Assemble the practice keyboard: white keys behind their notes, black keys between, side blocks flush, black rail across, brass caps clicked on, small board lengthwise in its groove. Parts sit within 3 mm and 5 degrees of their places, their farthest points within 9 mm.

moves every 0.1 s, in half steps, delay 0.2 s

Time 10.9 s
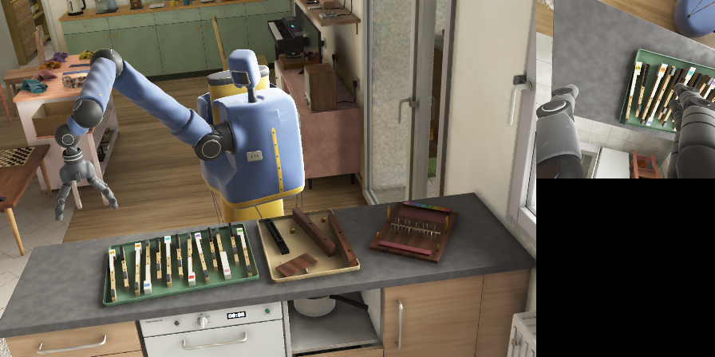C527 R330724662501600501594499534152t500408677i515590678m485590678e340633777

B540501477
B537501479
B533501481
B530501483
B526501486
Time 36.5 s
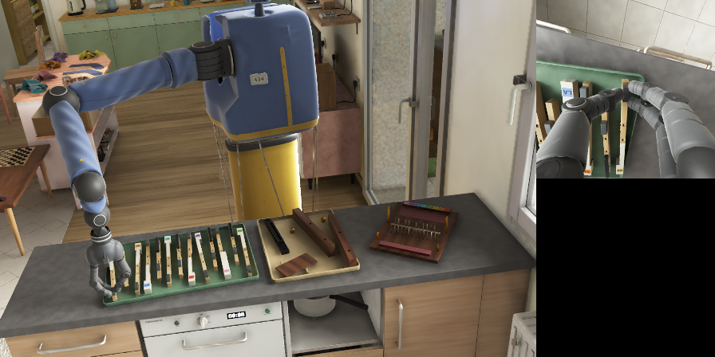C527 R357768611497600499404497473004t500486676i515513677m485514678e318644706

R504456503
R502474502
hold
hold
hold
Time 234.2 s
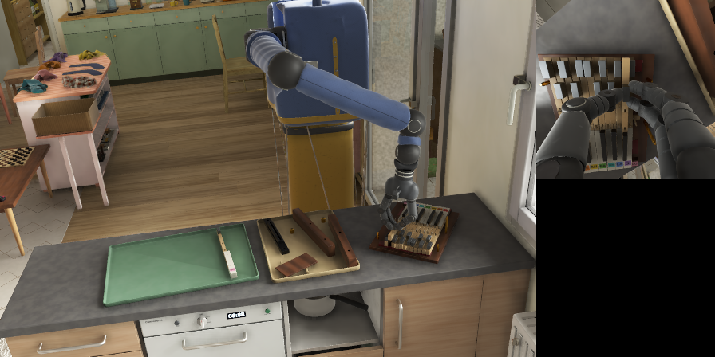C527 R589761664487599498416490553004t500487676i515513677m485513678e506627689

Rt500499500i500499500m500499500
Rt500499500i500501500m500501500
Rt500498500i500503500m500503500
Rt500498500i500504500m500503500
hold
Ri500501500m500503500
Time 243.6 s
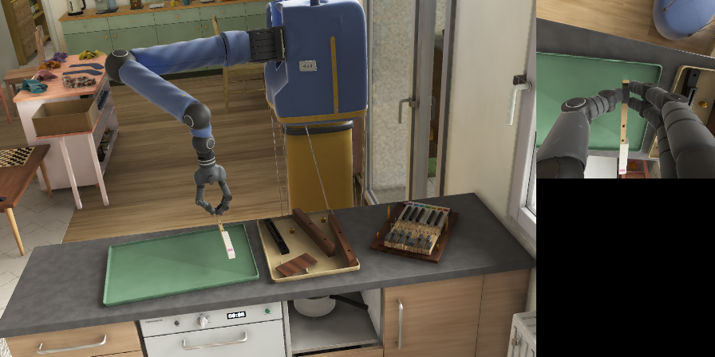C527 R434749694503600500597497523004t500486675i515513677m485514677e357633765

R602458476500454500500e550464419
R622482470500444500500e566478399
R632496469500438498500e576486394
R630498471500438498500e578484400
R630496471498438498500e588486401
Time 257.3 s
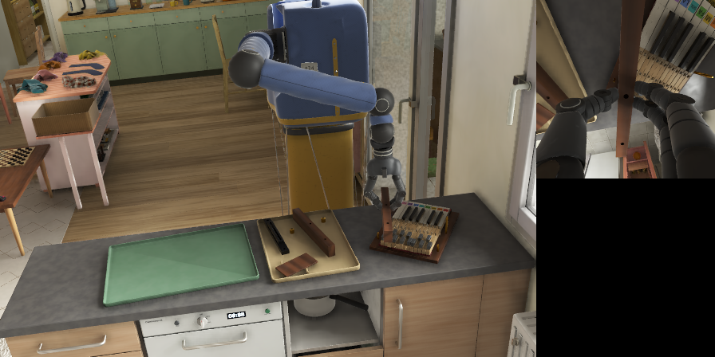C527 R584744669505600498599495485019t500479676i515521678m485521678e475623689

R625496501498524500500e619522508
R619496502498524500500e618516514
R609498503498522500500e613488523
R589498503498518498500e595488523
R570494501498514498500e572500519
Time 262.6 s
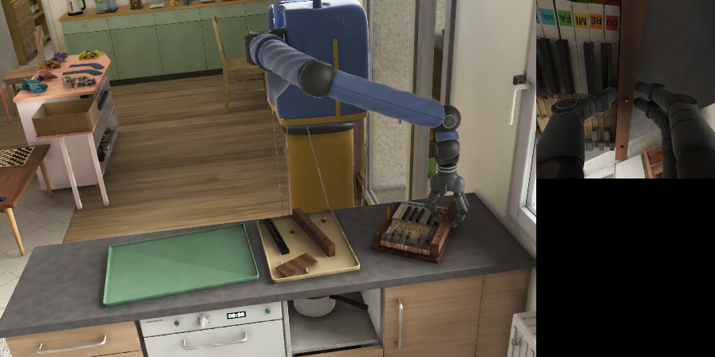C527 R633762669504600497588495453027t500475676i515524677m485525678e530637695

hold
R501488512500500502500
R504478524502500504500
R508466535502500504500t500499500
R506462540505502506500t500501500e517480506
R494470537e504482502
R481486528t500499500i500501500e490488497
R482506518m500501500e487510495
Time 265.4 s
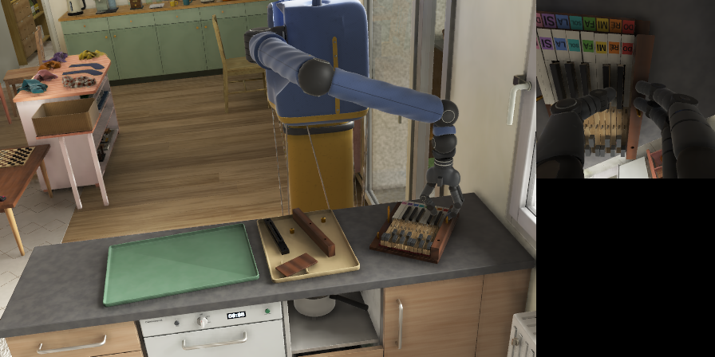C527 R631761679501600499588498453031t500472676i515526678m485525678e529636695

R496436502500496502500t500498500i500501499m500502500e498456502
R477432506500476502500i500499498m500498498
R457438508500456500500m500497498
R436462506500438500500i500499499m500497499
R426490506500428500500e436460488
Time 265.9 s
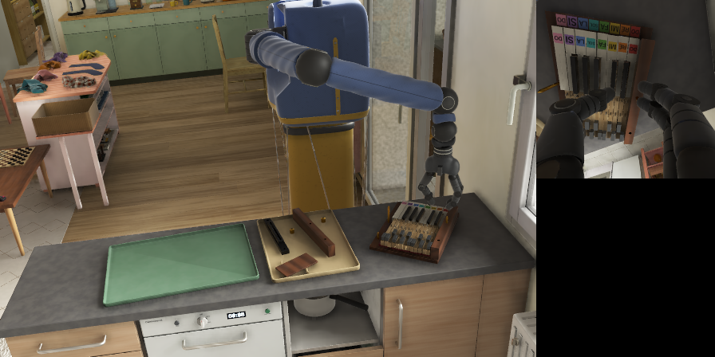C527 R628749679500600500593500463036t500471676i515529678m485530679e527628695

R422502508502422500500m500499500e437462490
R422502508502422500500e437462492
R422502508500422500500e441460496
R424502508500422500500e443462498
R427502509502422500500e446466499
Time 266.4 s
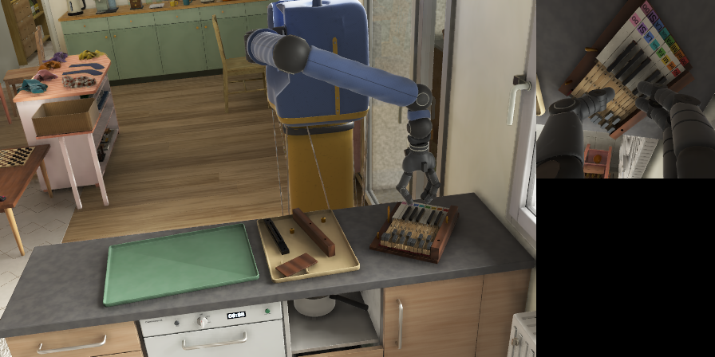C527 R608747681501600500595499530035t500471676i515528678m485528678e511615692

R426500507502422500500e448466501
R424502508502422500500e452462505
R426502507500422500500
R427502509500422500500
R425500510502422500500
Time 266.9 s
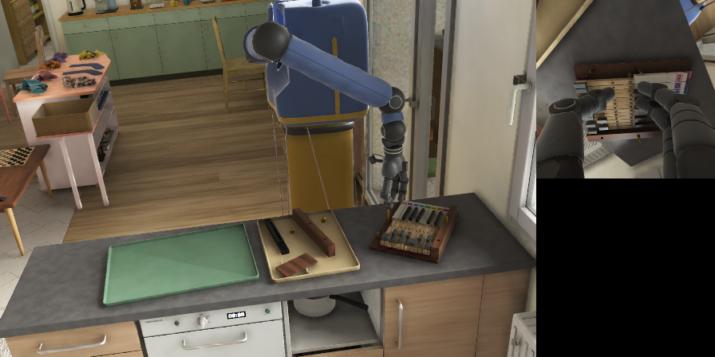C527 R588748682501600502551498586035t500471676i515528678m485528678e496604693

R424500508502422502500e465466510
R426502507500422502500e465468510
R428502507500422500500e448494503
R426502507502424500500e438504500
R424502508500422502500e432514499
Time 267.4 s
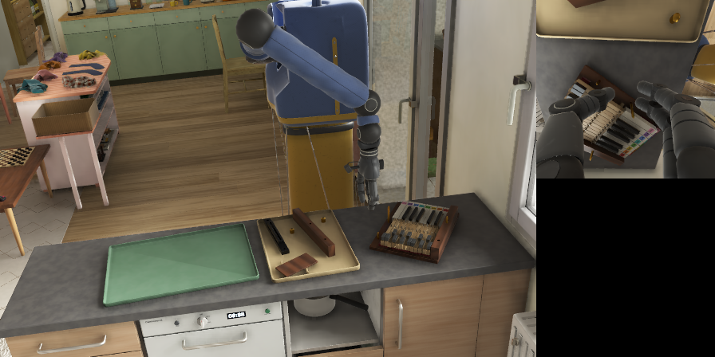C527 R567749684499600503481497598035t500471676i515528678m485528678e484594695

R426502507500422502500e442504502
R427502509500422502500e436510502
R428500507500422502500e432516503
R427502509500420502500e422526504
R426502508500422502500e429516509
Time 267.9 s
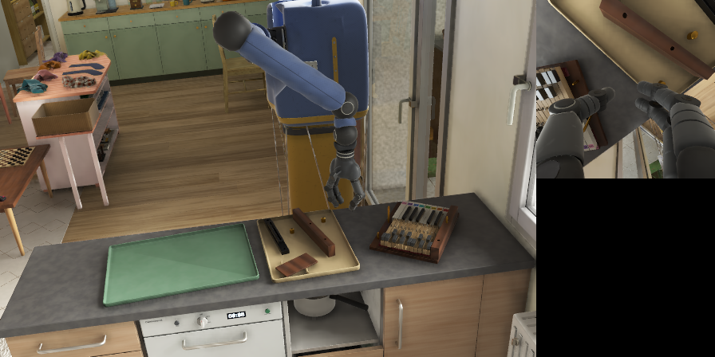C527 R546749685497600502421496561035t500471676i515528678m485528678e467594696

R426502507498422502500e423524510
R427502509498422502500e415532513
R433504509500428502500e419538512
R441508508500438502500e435524515
R458524504498454502500e446546505
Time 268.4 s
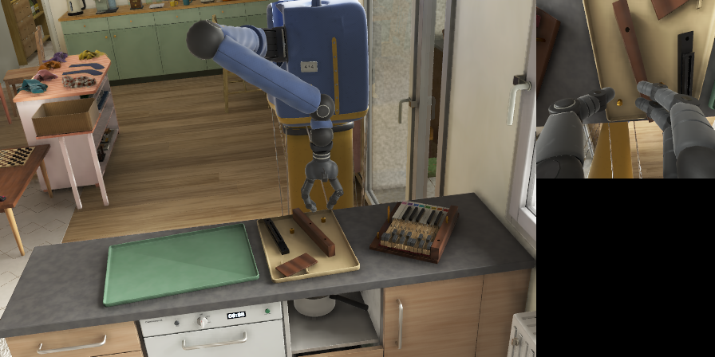C527 R526751687495600499400495493035t500471676i515528678m485528678e445600699

R472540505498468502500e462564498
R486540503500484502500e477560494
R496530502500494502500e483548496
R502518502e484538498
R502510502e482532500
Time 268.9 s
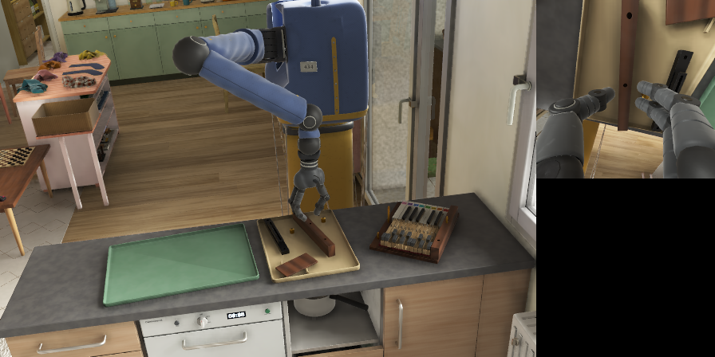C527 R517759688494600498408494461035t500471676i515528678m485528678e432611700

Re486520501
R502500504
hold
hold
hold
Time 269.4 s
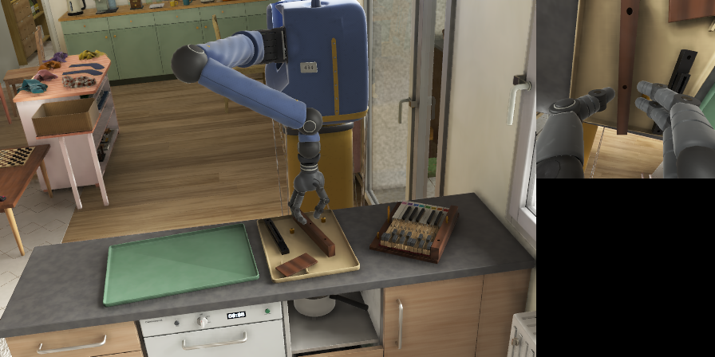C527 R516761688494600498408494461035t500471676i515528678m485528678e430618700

hold
hold
R504498504
hold
R504498502
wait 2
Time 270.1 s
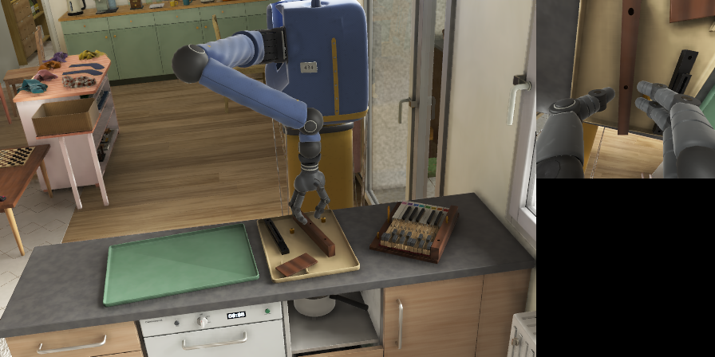C527 R517761688494600498408494461035t500471676i515528678m485528678e431618699

R502504498
R499514494
R500522496
R502524500
R502520500
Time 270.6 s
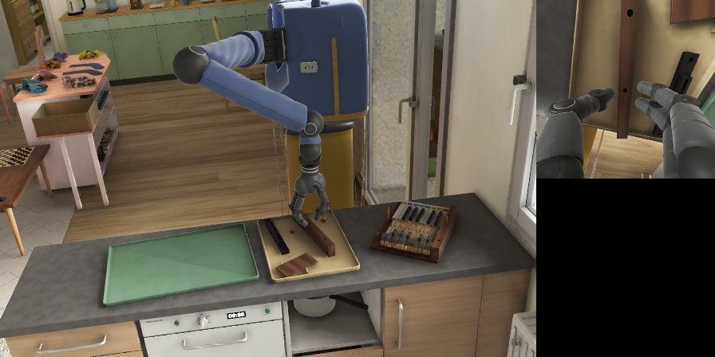C527 R517764687494600498408494461035t500471676i515528678m485528678e431619699

R502514502
hold
R500500504
R500498502
Rt500505500i500495500m500494500
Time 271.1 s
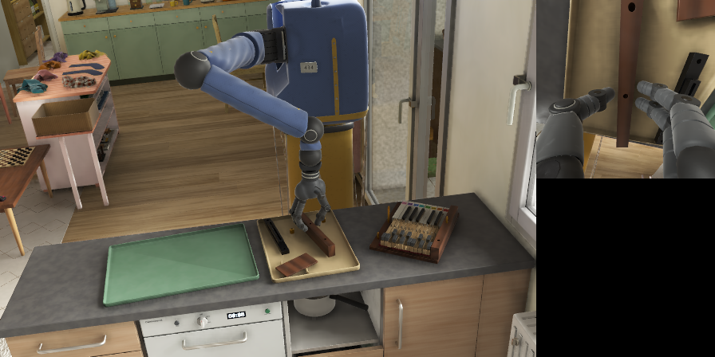C527 R517768686494600498408494461035t500471676i515528678m485528678e432623698

hold
hold
Rt500505500i500495500m500494500
Rt500505500i500496500m500494500
Rt500499500i500495500m500499500
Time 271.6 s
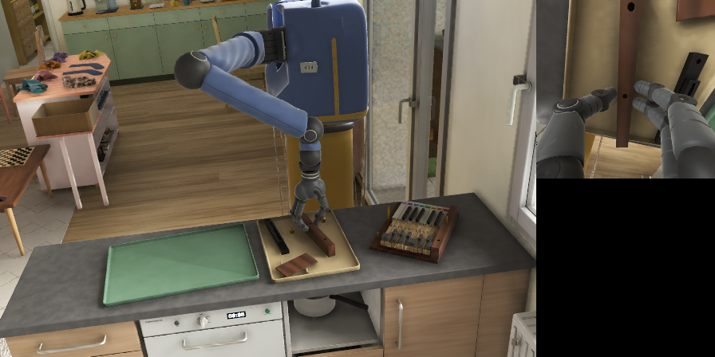C527 R517768686494600498408494461025t500475676i515524678m485523678e432623698

Rt500505498i500497499m500495498
Rt500517494i500489496m500487495
Rt500528487i500482492m500479491
Rt500530486i500479491m500477490
R502492502i500478491m500476490
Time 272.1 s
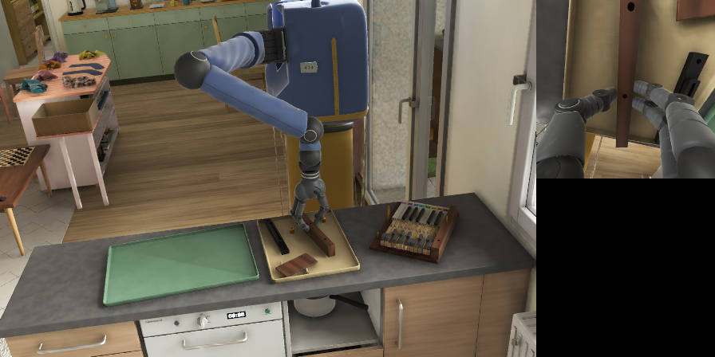C527 R517768686494600498408494461020t500477676i515520678m485520678e432623698

R502484502
R502472502
R502462502
R502452502
R504446502e491466509
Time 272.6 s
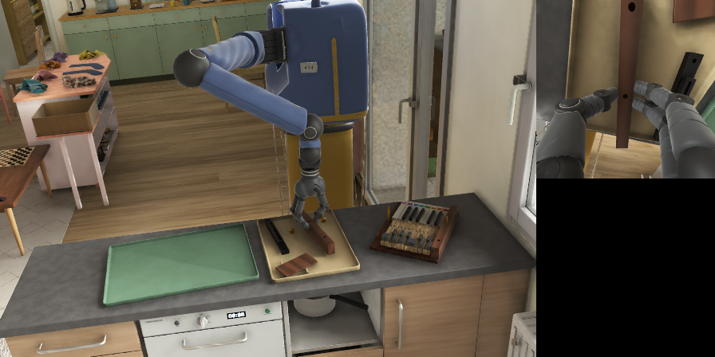C527 R517766686494600498408494461019t500478676i515520678m485520678e431621699

R504450504e491466509
R502462502e491478507
R500476502500500500500e491488507
hold
hold
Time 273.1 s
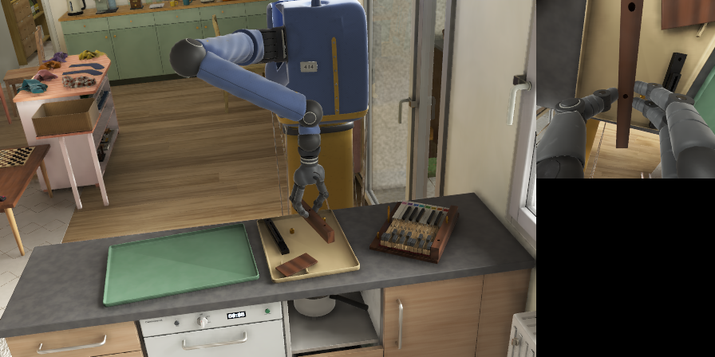C527 R517754686494600498408494461019t500478676i515520678m485520678e429613701

hold
R504480502
R506466503
R519450504498506500500
R537446506500514500500
R575462508500526500500
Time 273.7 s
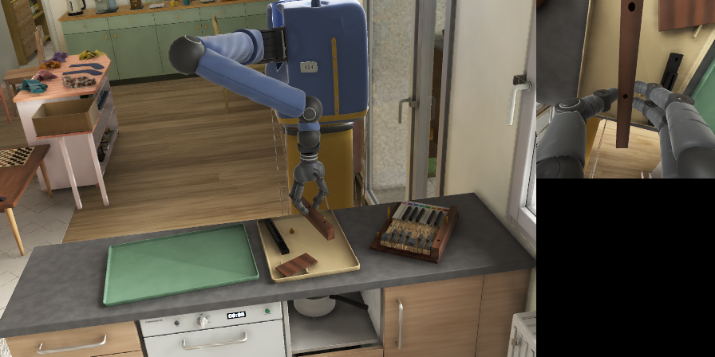C527 R517750686495600498408494461019t500478676i515520678m485520678e429610702

R609486509500536502500e597502464
R630498511500544502500e616516458
R636498512498546500500e619520464
R636498514498548500500e620524470
R632496515500546500500e614526476
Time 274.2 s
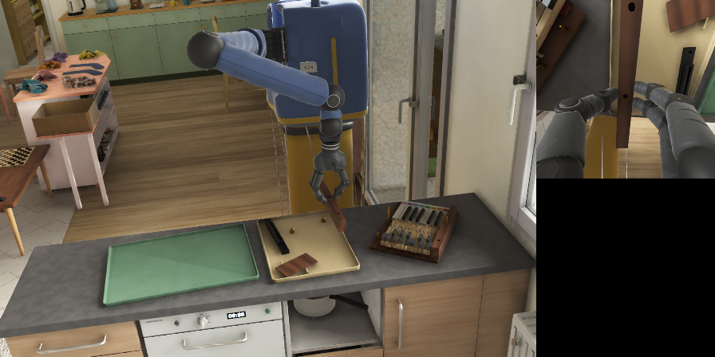C527 R538743688493600499401493487019t500478676i515520678m485520678e448608696

R628496515500546500500e615528482
R622496514498544500500e618506492
R604496512498536500500e605484501
R587496509498530500500e585492503
R561498506500522498500e550510501
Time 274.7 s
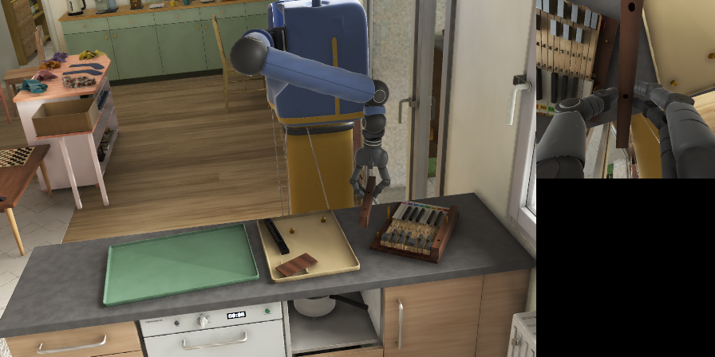C527 R570743691492600501404492526019t500478676i515520678m485520678e481612690

R541502504500514498500
R522502502500508498500
R512504503
hold
R502498504498500500500
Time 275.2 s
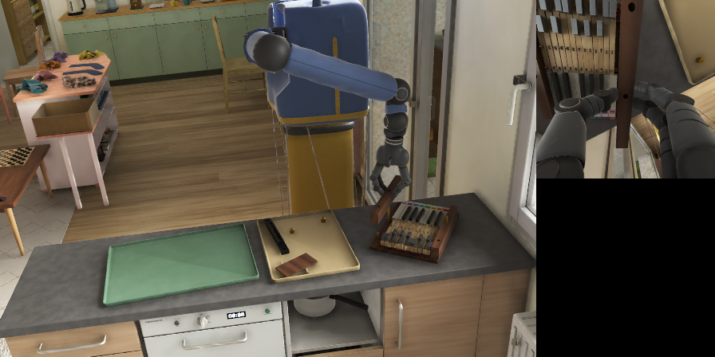C527 R588744692493600503412492547019t500478676i515520678m485520678e495613690

hold
hold
hold
hold
hold
R498506502
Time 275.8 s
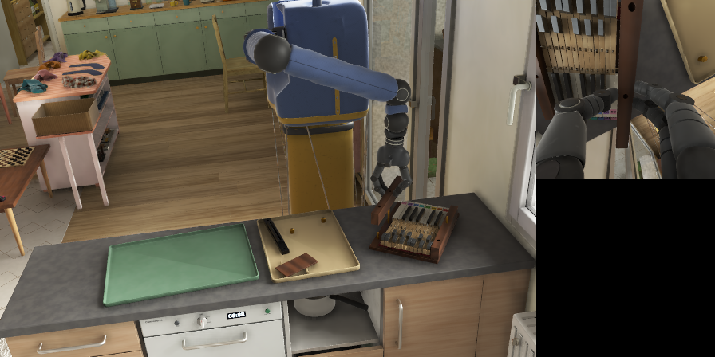C527 R589744692493600502412493547019t500478676i515520678m485520678e496613690

R496514500500500500500
R496518500
R500516500
R502514502
R504510504
R502508504
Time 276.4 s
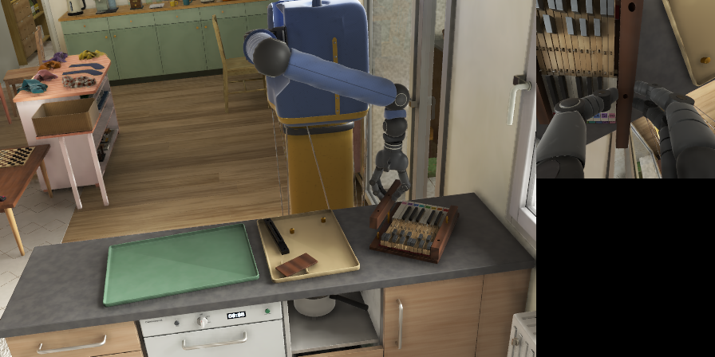C527 R588748692493600502412493547019t500478676i515520678m485520678e495616690

hold
hold
R505506508492500505500
R505506510487500507500
R502506504502500500500
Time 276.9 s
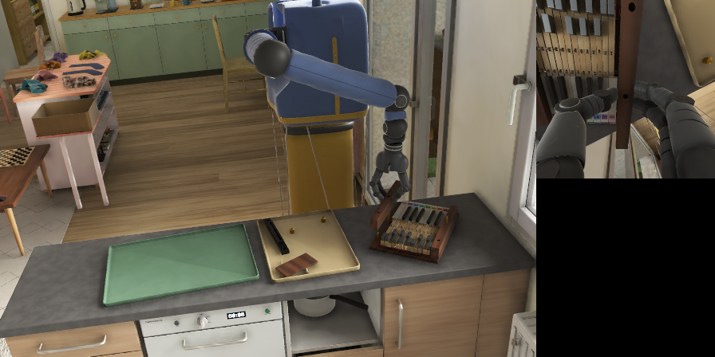C527 R588749692493600502412493547019t500479676i515520678m485520678e496617690

R497504494517500490500
R496504498504500498500
R503506508487500507500
R505506508496500502500
R500504498513500493500
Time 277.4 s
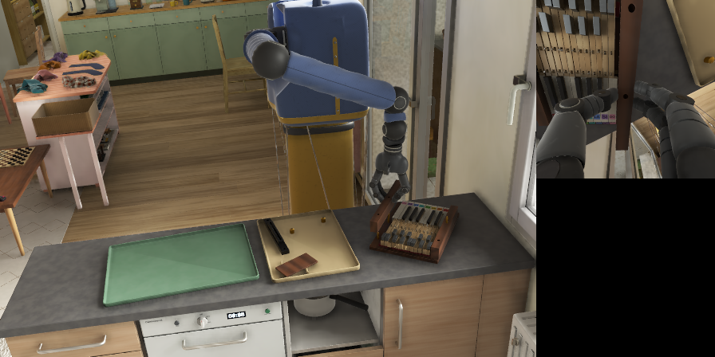C527 R588750692494600503412493547019t500478676i515520678m485520678e495618690

R498504498502500498500
R501506508487500507500
R505506506496500502500
R500504498513500493500e469516495
R498504500504500498500
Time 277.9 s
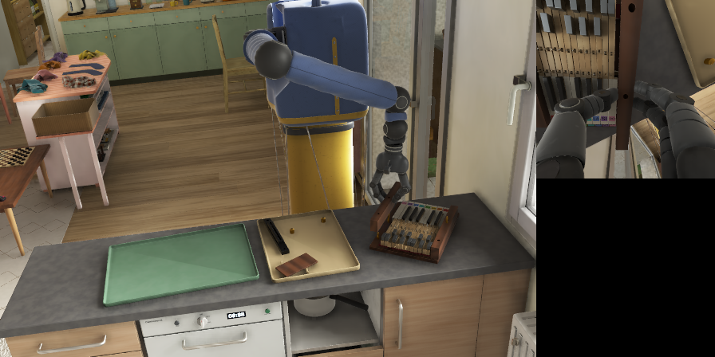C527 R588751692492600499412493547019t500478676i515520678m485520678e498617690

R503506508487500507500
R503506506496500502500
R500504498511500493500
R498504498502500498500
R501506508487500507500
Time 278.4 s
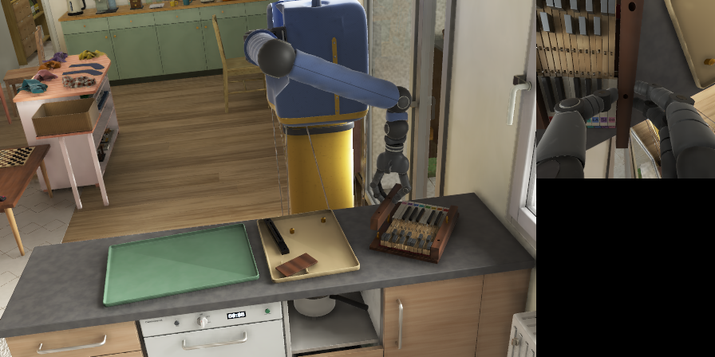C527 R588751693491600499412493547019t500479676i515520677m485520678e498617690

R505506506496500502500
R500504498514500495500
R498504498504500500500
R503506508487500507500
R503506506496500502500
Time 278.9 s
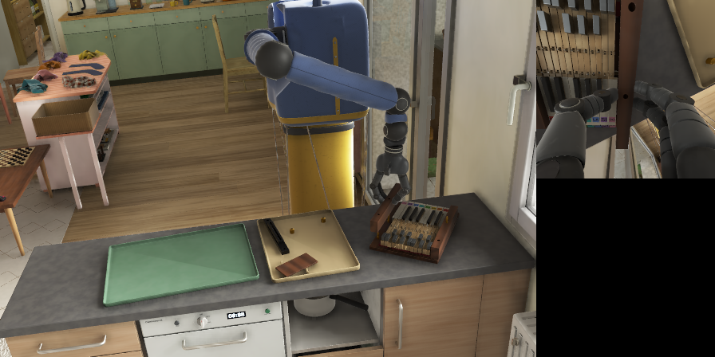C527 R588752692494600503412493547019t500479676i515520677m485520678e495619689

R500504498511500493500
R498504500502500498500
R501506508487500507500
R502506504496500502500i500477490
R500504496513500493500
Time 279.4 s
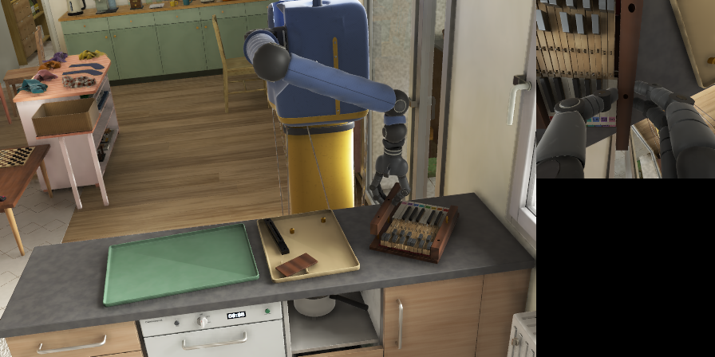C527 R588753692494600504412493547019t500479676i515520678m485520678e496619689

R498504500504500498500
R503506508485500508500
R505506506494500503500
R500506498514500495500
R498504498504500500500
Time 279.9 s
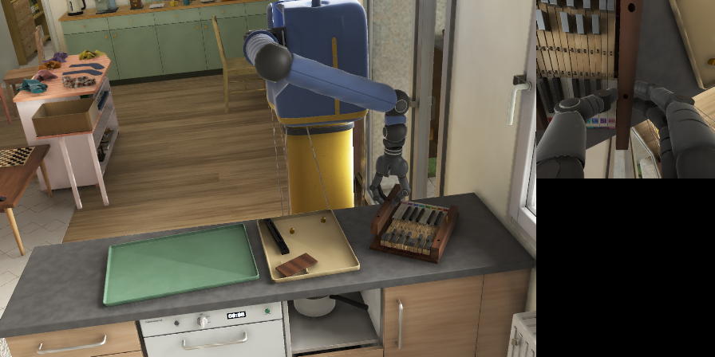C527 R588753692493600501412493547019t500478676i515520677m485520678e498619690

R501506506487500507500
R502506504496500502500
R500504496511500493500
R498504500502500498500e494504499
R503506506487500507500
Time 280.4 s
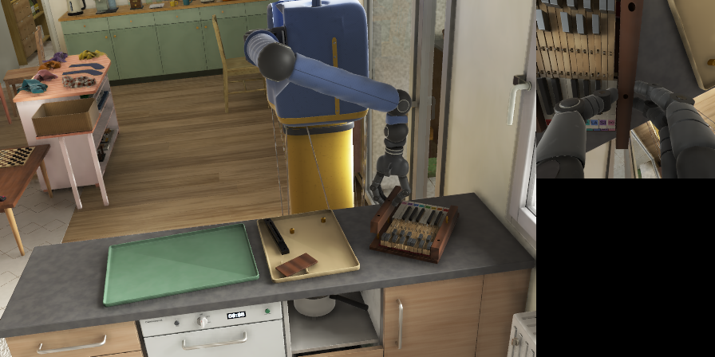C527 R588754693492600499412493547019t500478676i515520677m485520678e498620689

R502506504496500502500
R500504496514500495500
R498504498502500500500
R503506508485500508500
R505504506492500503500
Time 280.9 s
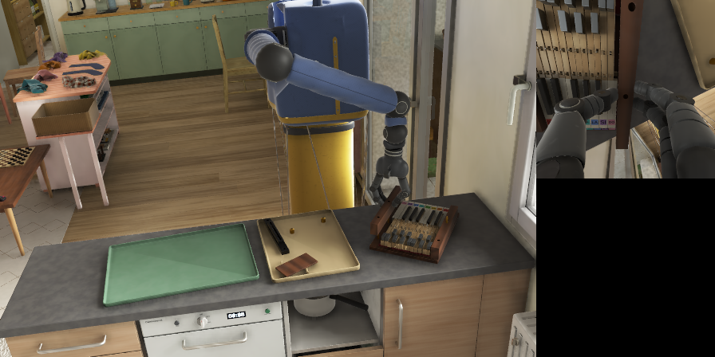C527 R588755692494600504412493547019t500479676i515520677m485520678e495621689

R500504498510500495500
hold
R498504500498500500500
R502504504
hold
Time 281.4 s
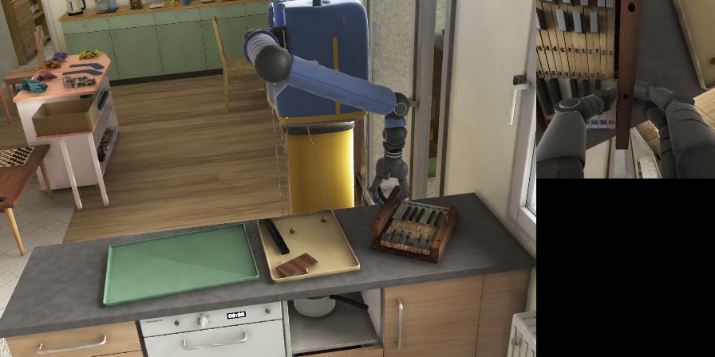C527 R588755692494600503412493547019t500478676i515520677m485520678e495621689

hold
hold
hold
R500514502498500502500
R500526502
R500538502498500502500i500478492
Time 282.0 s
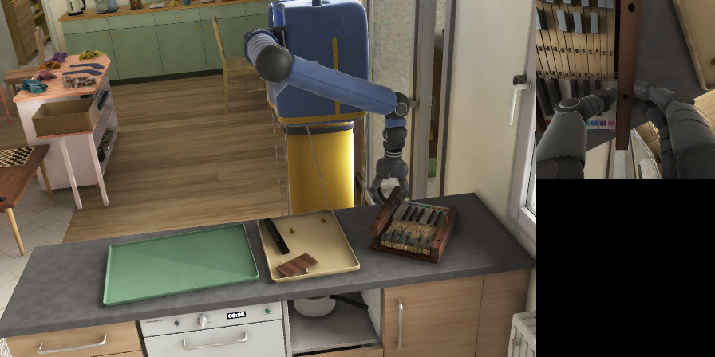C527 R588755692493600501412494547019t500478676i515520677m485520678e497621689

R500544502496502502500
R500538502
R500530502t500521491i500483494m500482493
R498522502t500507497i500494498m500493498
Rt500499500i500501500m500500501
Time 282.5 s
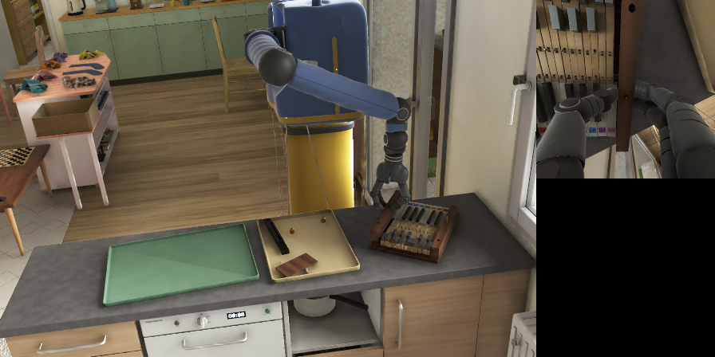C527 R588761692492600500412493547019t500479675i515521677m485521678e499624689

R498510504t500498500i500502500m500502500
Rt500497500i500503500m500503500
hold
hold
hold
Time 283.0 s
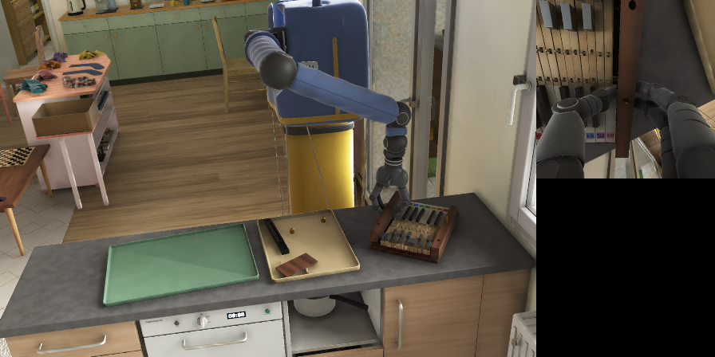C527 R588764692492600499412493548025t500476676i515523678m485523678e499626689

hold
hold
R500498502
Rt500501500
hold
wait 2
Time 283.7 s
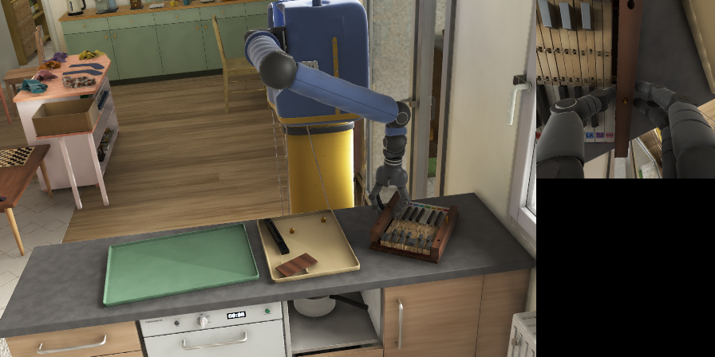C527 R587764692492600499412493547028t500474676i515524678m485524678e499626689

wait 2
R504488502500500498500t500502499
R508474499501500494500
R510460497501500492500
R512454495501500490500t500499501i500501500m500502500
R523464492501500492500t500499501e488482501
R527484489500500496500
R523502492t500499500
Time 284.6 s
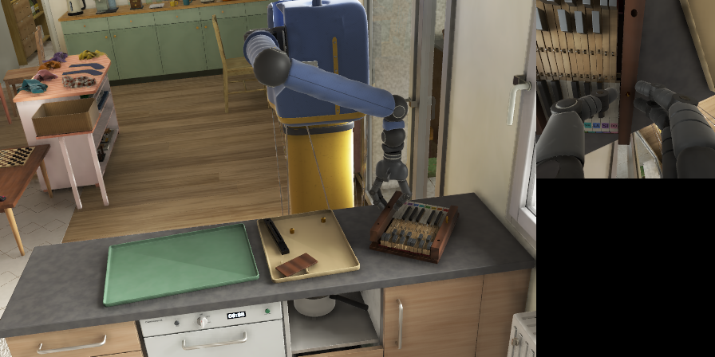C527 R589756691498600500412498547027t500475675i515525678m485525678e494623689

R514514497t500498501
R504522502
R500528504
R500538502i500501501
R502544502i500503502
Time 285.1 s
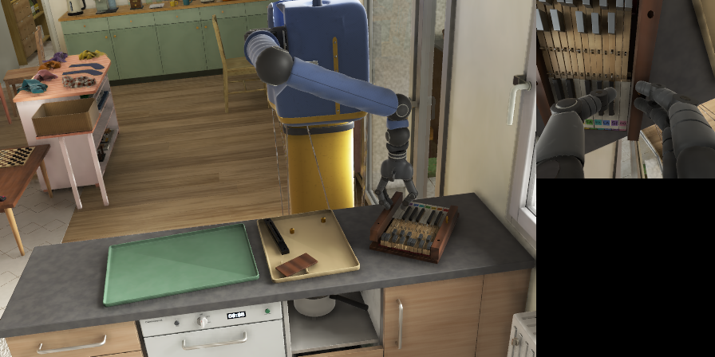C527 R594756689499600500412499547030t500473677i515525677m485526677e497622689

R504540500
R502534500i500505503m500503503
R502526502m500503503
Ri500505503m500503503
hold
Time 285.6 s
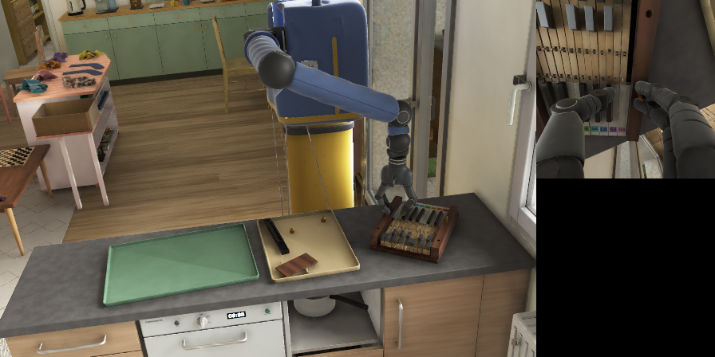C527 R593761689498600501412498547029t500473677i515524676m485525676e499626689

Ri500506504m500504504
R500522502
R500510502
R500494502i500507504m500504504
R498466504m500505503
R492440505498498496500t500501500m500503502
